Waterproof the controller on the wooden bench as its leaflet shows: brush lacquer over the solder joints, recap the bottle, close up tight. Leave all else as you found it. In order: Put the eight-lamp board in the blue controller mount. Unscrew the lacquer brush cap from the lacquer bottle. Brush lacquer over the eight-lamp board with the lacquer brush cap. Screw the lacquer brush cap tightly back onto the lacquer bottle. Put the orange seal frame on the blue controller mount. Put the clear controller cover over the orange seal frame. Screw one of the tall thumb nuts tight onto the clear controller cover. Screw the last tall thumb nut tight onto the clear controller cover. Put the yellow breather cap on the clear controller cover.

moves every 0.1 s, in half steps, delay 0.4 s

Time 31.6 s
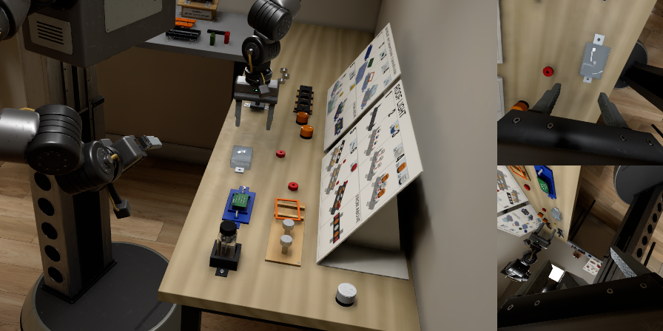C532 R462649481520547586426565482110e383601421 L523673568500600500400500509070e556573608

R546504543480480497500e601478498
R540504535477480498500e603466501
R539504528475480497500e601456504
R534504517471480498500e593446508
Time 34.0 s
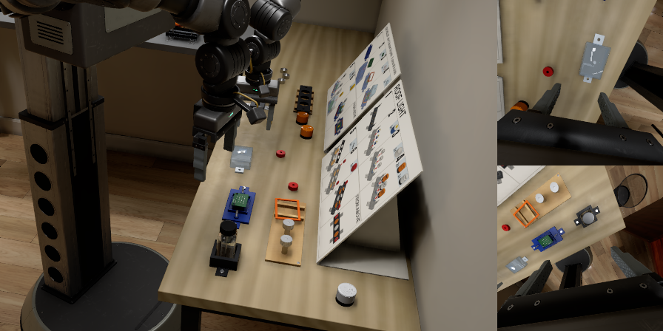C532 R501643473500600503458503409110e458546438 L523673568500600500400500509070e556573608

hold
R507518492500500500460e505522493
R516538480500500500460e508548486
R525562469502500501460
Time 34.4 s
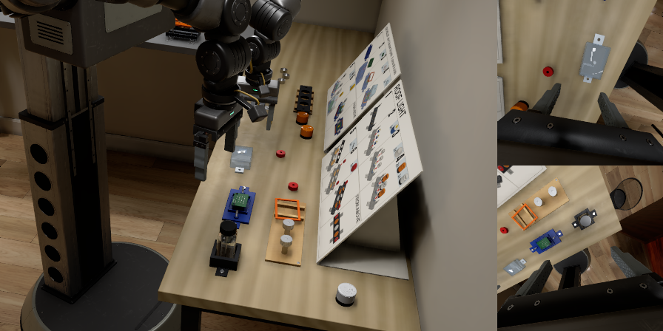C532 R501643471500600500458500409110e458544439 L523673568500600500400500509070e556573608

R530578460502500501460
R530580460500500500462e517572494
R528570466e513568494
R520552476
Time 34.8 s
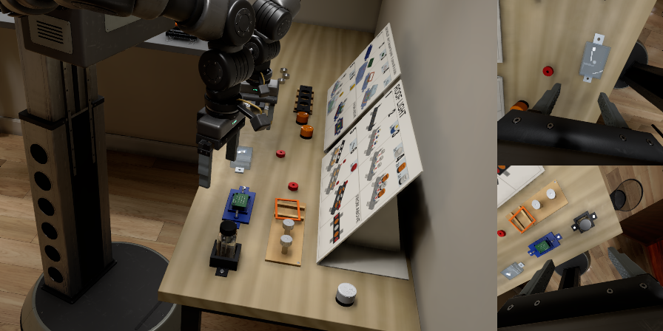C532 R503647469500600500458500409093e459549437 L523673568500600500400500509070e556573608

R513534483
R507514492
R503504499
hold
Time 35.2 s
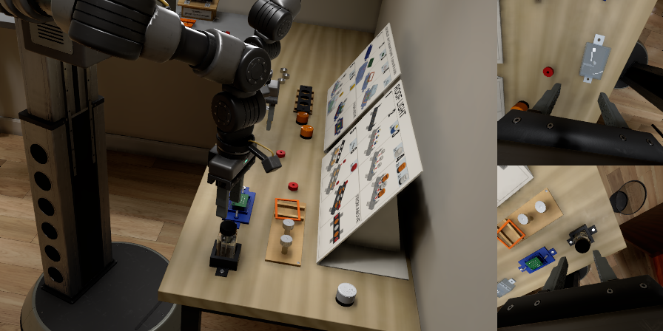C532 R509663461499600501458500409048e462562436 L523673568500600500400500509070e556573608

hold
hold
hold
hold
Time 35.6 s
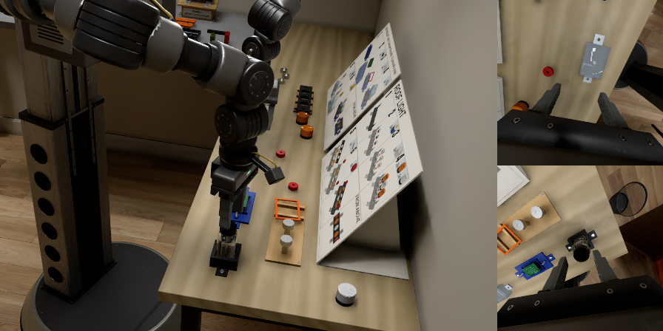C532 R511666460500600500458500409048e463566436 L523673568500600500400500509070e556573608

R496518499
R494534498
R494540498
R498530499
hold
R499504502
hold
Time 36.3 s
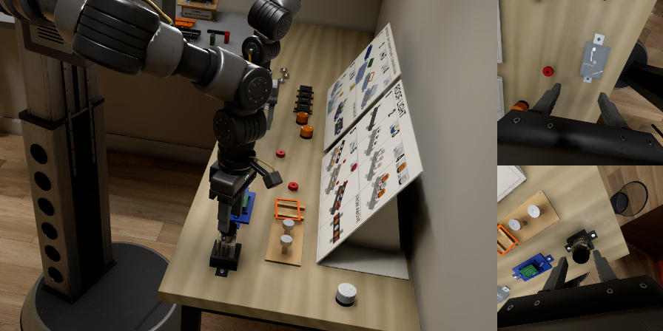C532 R510670460500600500458500409048e463569436 L523673568500600500400500509070e556573608

R500500500
R500500500500500500476
R500500500
hold
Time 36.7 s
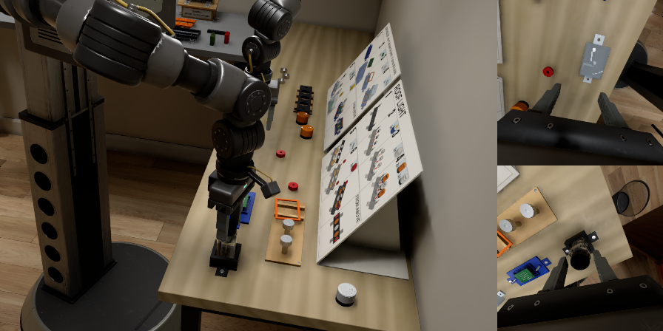C532 R510674460500600500458500409048e464571436 L523673568500600500400500509070e556573608

hold
hold
hold
hold
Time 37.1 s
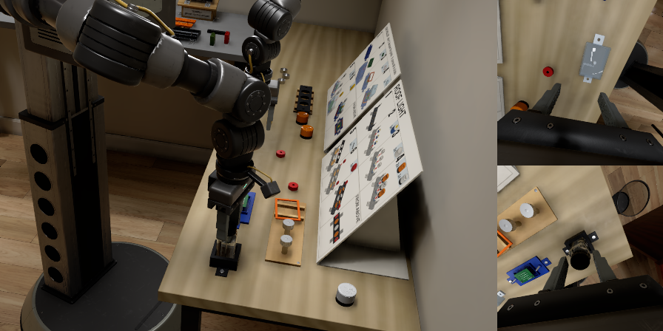C532 R510674460500600500458500409039e464572436 L523673568500600500400500509070e556573608

R500500500500500500490
hold
hold
hold
hold
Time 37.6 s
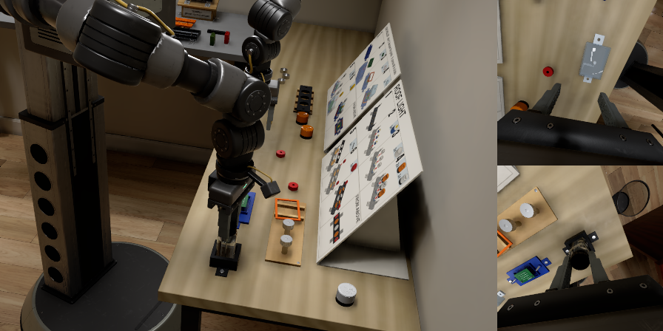C532 R510674460500600500458500409032e464572436 L523673568500600500400500509070e556573608

hold
R500500500500456500500
R500498500500414500500e506476507
R500498500500394500500
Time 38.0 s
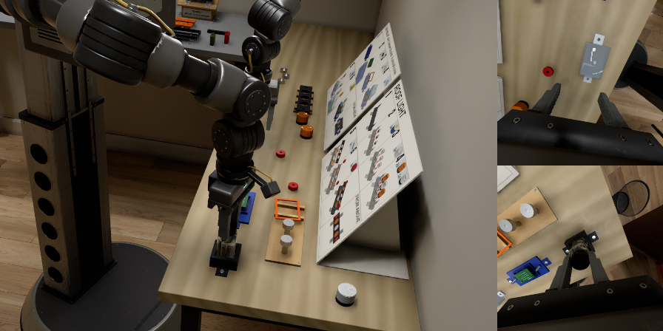C532 R510674460500600500458500409032e464572436 L523673568500600500400500509070e556573608

R500498500500390500500e500494500
R500498500500388500500
R500498500500390500500e497502497
R500498500501392498500
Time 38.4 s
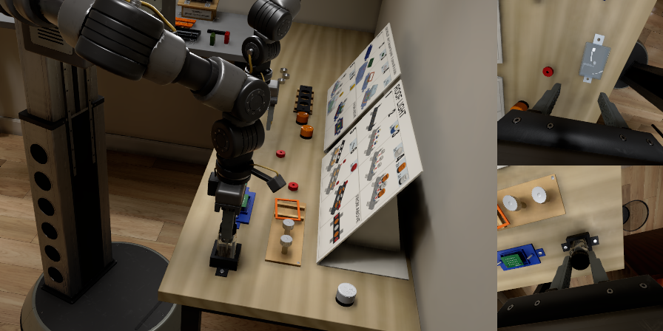C532 R510674460500600500494500400032e465570437 L523673568500600500400500509070e556573608

R500498500500394500500
R500498500500392500500e500496500
R500498500500392500500
R500498500500392500500e497502497
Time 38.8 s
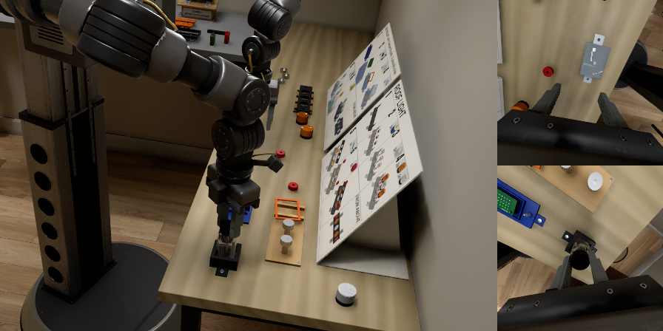C532 R510673460500600500567500426032e465569437 L523673568500600500400500509070e556573608

R500498500500392500500
R500498500500392500500e500500500
R500498500500392500500
R500498500500392500500e500498500
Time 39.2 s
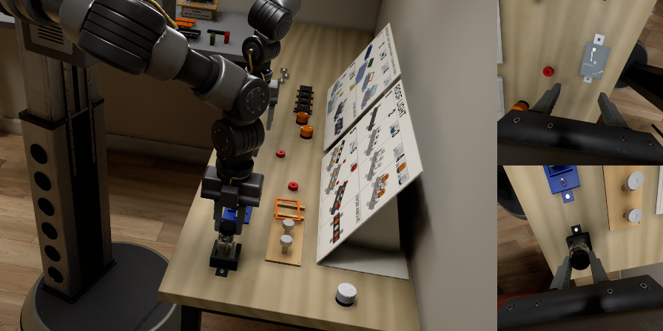C532 R510673460500600500600500494032e465568438 L523673568500600500400500509070e556573608

R500498500500394500500e497506497
R500498500500392500500
R500498500500390500500e497502497
R500498500500392500500
